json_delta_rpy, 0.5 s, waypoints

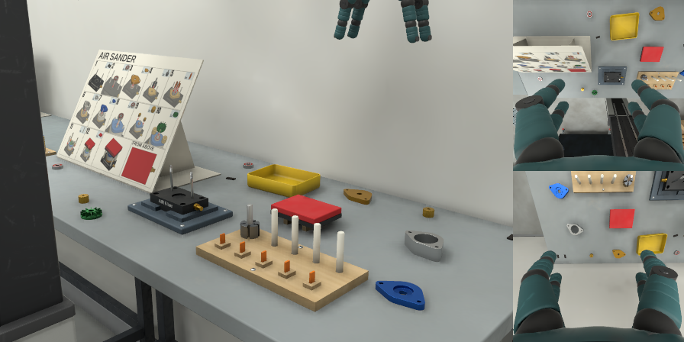R 443 -199 1215, 0 0 -100, 0 100 0, 112, tips 19 -66 131, 19 66 131, -19 66 131, -19 -66 131. L 373 184 1291, -1 0 -100, 0 -100 0, 91, tips 19 53 131, 19 -54 131, -19 -54 131, -19 54 131. Base. Camera -315 -682 1258, 68 68 -29, 71 -71 -1

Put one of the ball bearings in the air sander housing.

{"right": {"position": {"x": 1.4, "y": -1.3, "z": -0.8}, "rotation": {"roll": 0.1, "pitch": 0.0, "yaw": 0.0}}, "left": {"position": {"x": 80.0, "y": -35.8, "z": -117.3}, "rotation": {"roll": -0.3, "pitch": -0.2, "yaw": -28.5}, "grip": 0.46, "thumb": {"thumb_x": 0.0, "thumb_y": -21.7, "thumb_z": 0.1}, "index": {"index_x": 0.0, "index_y": 20.6, "index_z": 0.1}, "middle": {"middle_x": 0.0, "middle_y": 20.6, "middle_z": 0.1}, "ring": {"ring_x": 0.0, "ring_y": -20.6, "ring_z": 0.1}}, "base": {"forward": -0.1, "left": -0.1, "turn_left": 0.0}}
